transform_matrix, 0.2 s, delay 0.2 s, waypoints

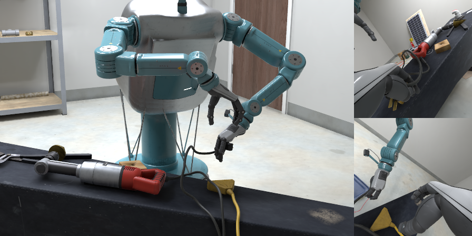R 608 -44 646, -6 -1 -100, 25 97 -3, 66, tips 15 6 124, 21 87 126, 4 87 125. L 471 26 462, -10 -29 -95, -53 82 -19, 0, tips 13 -55 118, 21 -45 121, 2 -51 125. Camera 1961 -900 1101, -86 43 -27, 45 89 0
right matrix: -0.966 0.251 -0.065 0.608 0.252 0.968 -0.010 -0.044 0.060 -0.026 -0.998 0.646; gripper: 0.066; thumb: 0.015 0.006 0.124; index: 0.021 0.087 0.126; middle: 0.004 0.087 0.125
left matrix: -0.839 -0.535 -0.101 0.471 -0.490 0.823 -0.289 0.026 0.238 -0.193 -0.952 0.462; gripper: 0.000; thumb: 0.013 -0.055 0.118; index: 0.021 -0.045 0.121; middle: 0.002 -0.051 0.125

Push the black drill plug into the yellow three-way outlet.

right matrix: -0.974 0.217 -0.056 0.608 0.218 0.976 -0.010 -0.043 0.053 -0.022 -0.998 0.641; middle: 0.004 0.088 0.125
left matrix: -0.904 -0.411 -0.118 0.471 -0.372 0.892 -0.258 0.014 0.211 -0.189 -0.959 0.454; thumb: 0.023 -0.087 0.092; index: 0.019 -0.022 0.104; middle: 0.005 -0.033 0.114
